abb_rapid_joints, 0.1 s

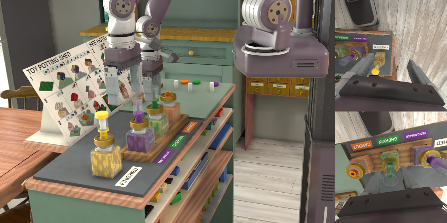R joints -33 38 31 81 0 30 45, 415 45 1032, -1 0 -100, 21 98 0, 54. L joints 30 23 22 94 0 41 -50, 414 394 1155, 1 0 -100, 34 94 0, 94. Torso joints 903. Base. Camera 120 1490 1534, 16 -92 -36, -99 -15 -4
T_ROB_R: MoveAbsJ [-33.3,38.3,31.4,80.5,0.3,30.1,45.1], vmax, fine, tool0;
T_ROB_R: g_MoveTo 53.9;
T_ROB_L: MoveAbsJ [30.2,23.2,21.9,93.6,0.4,40.8,-50.3], vmax, fine, tool0;
T_ROB_L: g_MoveTo 94.0;
Set_torso [902.9];
Set_base [0.0,0.0,0.0];

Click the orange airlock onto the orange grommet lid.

T_ROB_R: MoveAbsJ [-33.2,37.7,31.4,80.9,0.2,30.3,45.1], vmax, fine, tool0;
Set_base [-0.1,-0.2,0.0];
